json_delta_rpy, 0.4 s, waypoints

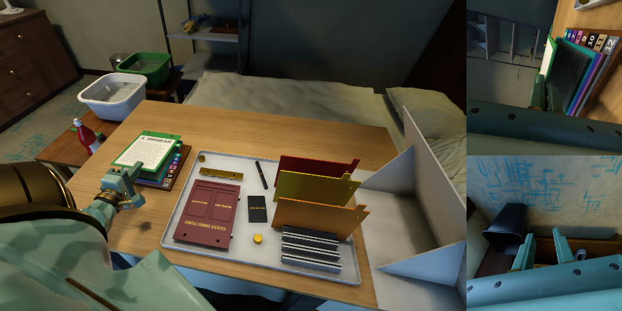R 23 -442 456, 10 -41 -91, 79 59 -18, 30. L 287 546 866, 88 46 -12, -11 -6 -99, 2. Base. Head 39 46. Camera 134 51 1360, 54 44 -72, 63 -78 0

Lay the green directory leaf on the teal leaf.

{"right": {"position": {"x": 0.1, "y": 0.0, "z": 0.0}}, "left": {"position": {"x": 0.3, "y": 0.2, "z": -20.4}, "rotation": {"roll": 0.1, "pitch": -0.1, "yaw": 0.0}, "grip": 0.14}, "head": {"pan": -0.1, "tilt": 0.1}}
